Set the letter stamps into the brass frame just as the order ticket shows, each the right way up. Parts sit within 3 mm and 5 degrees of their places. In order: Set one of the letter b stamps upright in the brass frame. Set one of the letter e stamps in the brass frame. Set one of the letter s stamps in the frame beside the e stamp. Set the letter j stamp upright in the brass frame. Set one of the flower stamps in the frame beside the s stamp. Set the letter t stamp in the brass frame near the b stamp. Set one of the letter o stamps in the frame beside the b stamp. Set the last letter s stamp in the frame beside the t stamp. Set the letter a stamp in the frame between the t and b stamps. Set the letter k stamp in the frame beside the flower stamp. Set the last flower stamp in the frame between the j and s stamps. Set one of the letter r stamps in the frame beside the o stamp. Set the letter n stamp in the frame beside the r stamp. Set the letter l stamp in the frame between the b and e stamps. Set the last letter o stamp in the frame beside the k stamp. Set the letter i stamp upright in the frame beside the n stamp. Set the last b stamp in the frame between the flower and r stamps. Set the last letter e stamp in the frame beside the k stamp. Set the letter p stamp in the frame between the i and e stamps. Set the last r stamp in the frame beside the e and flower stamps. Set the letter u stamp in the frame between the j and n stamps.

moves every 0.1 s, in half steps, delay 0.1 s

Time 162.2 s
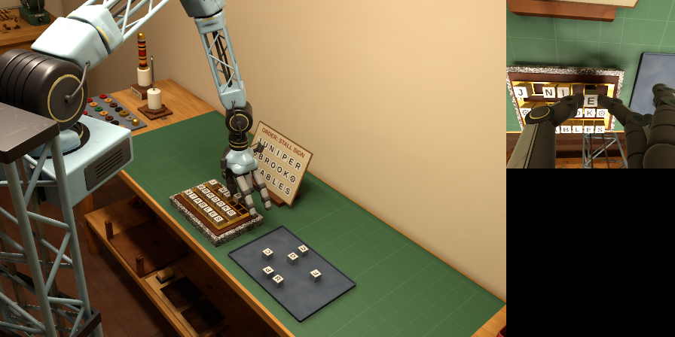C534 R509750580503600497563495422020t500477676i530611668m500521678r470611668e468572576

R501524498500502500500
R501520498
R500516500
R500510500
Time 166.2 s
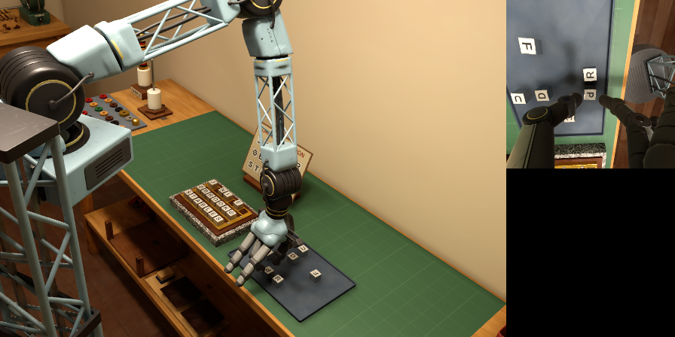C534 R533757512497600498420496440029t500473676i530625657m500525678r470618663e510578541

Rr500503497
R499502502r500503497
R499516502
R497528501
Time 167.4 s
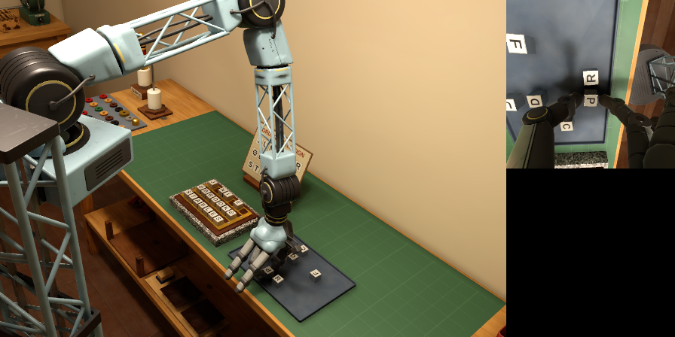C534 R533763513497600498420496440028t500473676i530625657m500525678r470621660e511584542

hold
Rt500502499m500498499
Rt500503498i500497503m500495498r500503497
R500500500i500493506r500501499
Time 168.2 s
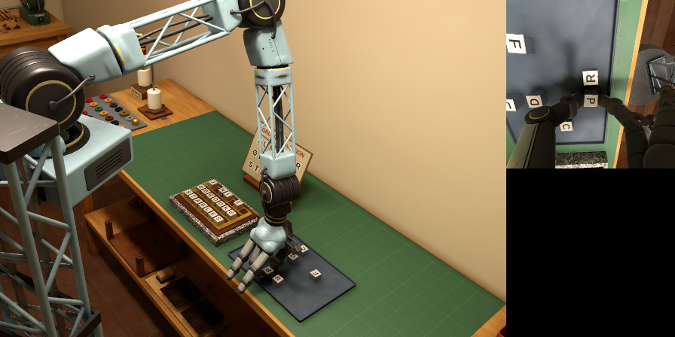C534 R533762513497600498420496440020t500477676i530617664m500521678r470613666e511584541

R499476502500498500500
R497460505500494500500
R497448512500484500500i500498502r500502498
R489444528499464502500
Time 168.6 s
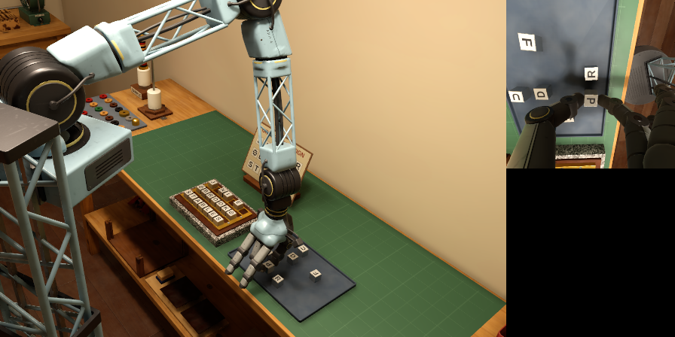C534 R532753515497600498426496433020t500477676i530612667m500521678r470615665e509576542

R483446547499442502500
R473458563498422499500
R471472572500410500500i500501499r500504497
R470488574500404500500
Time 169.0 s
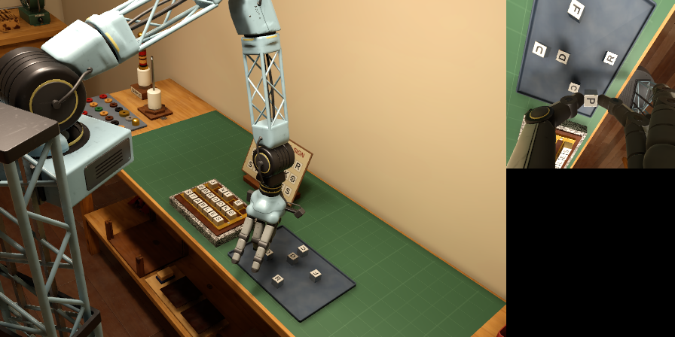C534 R527745529499600496478496403020t500477676i530611668m500521678r470613667e500566548

R471496577500402500500
R469500576500402500500i500499500
R468500578502404501500
R468500578502404501500
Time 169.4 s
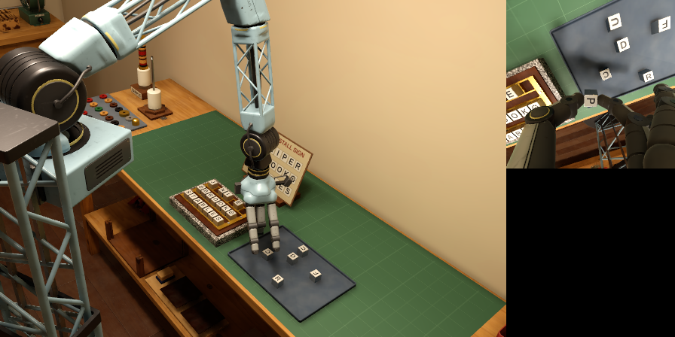C534 R521745543502600496542495409020t500477676i530611667m500521678r470615665e496563550

R471500577500402500500
R471500577500402500500
R470500579502404501500
R471500577502404501500
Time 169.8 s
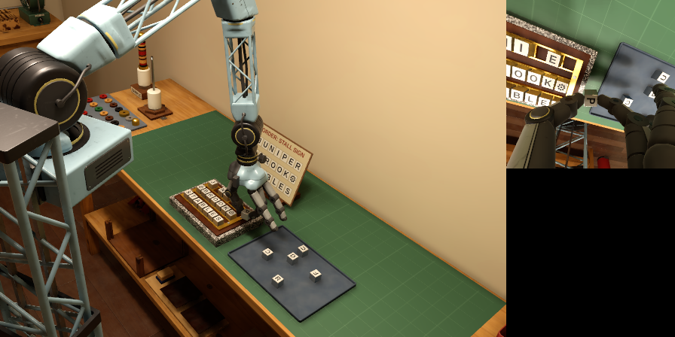C534 R514745562504600499595496471020t500477676i530611667m500521678r470615665e490563556

R469502576502404501500
R469504576500404500500
R473506573500408500500
R475506563500420500500
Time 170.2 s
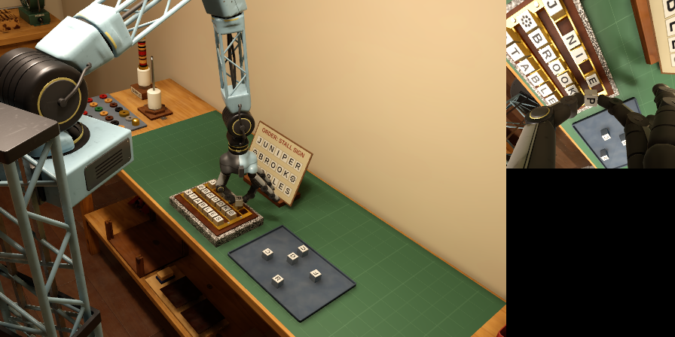C534 R507747579504600501591496541020t500477676i530611667m500521678r470615665e483565563

R482506549502438501500
R488506530502462501500
R496504514500482500500
R498502504500494500500
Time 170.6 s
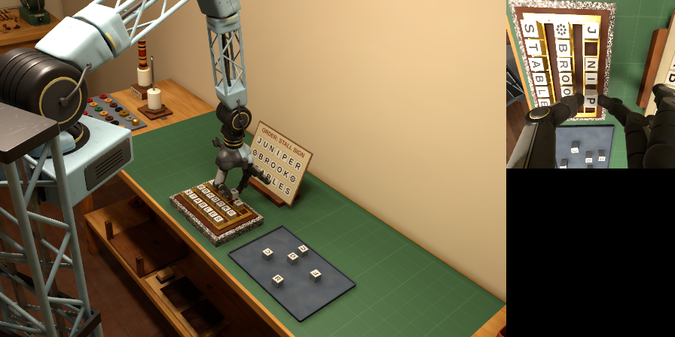C534 R505748585503600502578496563020t500477676i530611667m500521678r470615665e482566565

hold
hold
R500500500
R500512500
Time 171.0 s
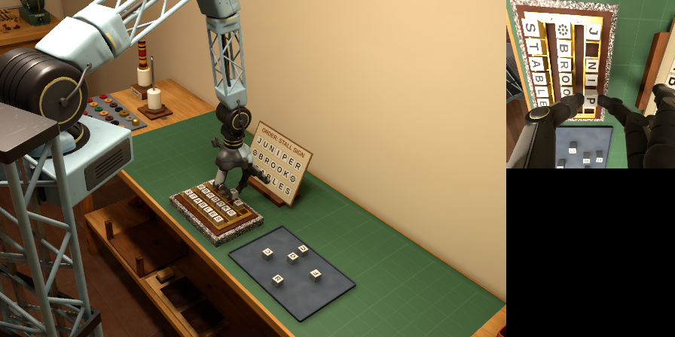C534 R505748585503600502578496563020t500477676i530611667m500521678r470615665e482566565

R500522500500498500500
R502526501
R502522501
R498520499
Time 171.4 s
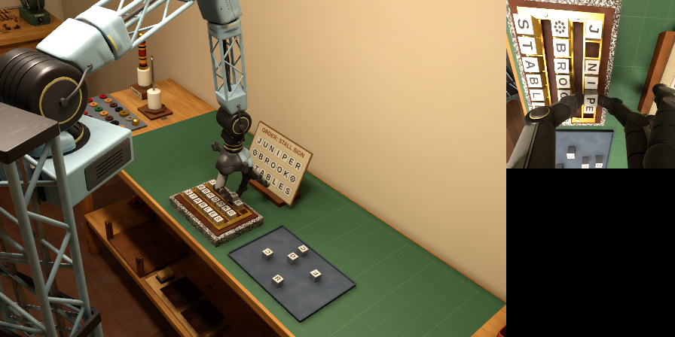C534 R505753585503600502577496563020t500477676i530611667m500521678r470615665e483571566

R498518499
hold
hold
hold
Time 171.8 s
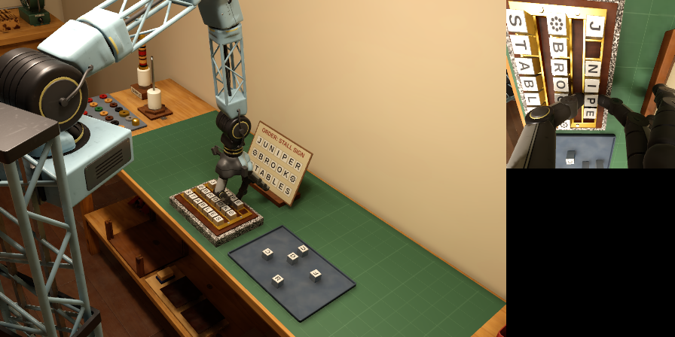C534 R505755585503600502577496563020t500478676i530611667m500521678r470615665e484573566

hold
hold
R500502500t500501499m500497499r500501499
Rt500499500m500499500r500501500
